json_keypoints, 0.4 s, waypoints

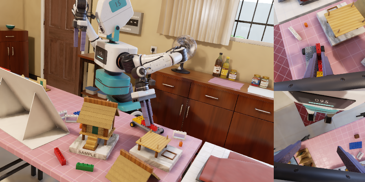R 304 15 1118, 0 0 -100, 0 100 0, 128. L 125 634 860, -11 44 -89, 97 26 0, 14. Base. Camera 778 1490 1371, -52 -80 -31, -86 50 13
{"right": {"points": [303.9, 14.9, 1238.1, 303.9, -59.0, 1118.0, 303.8, 89.0, 1118.2]}, "left": {"points": [138.7, 581.2, 967.2, 141.7, 638.4, 860.4, 108.5, 629.5, 860.2]}, "base": [0.0, 0.0, 0.000]}

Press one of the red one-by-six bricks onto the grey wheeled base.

{"left": {"points": [138.7, 581.2, 964.0, 134.9, 636.7, 857.2, 115.2, 631.4, 857.1]}, "base": [0.0, 0.1, 0.000]}
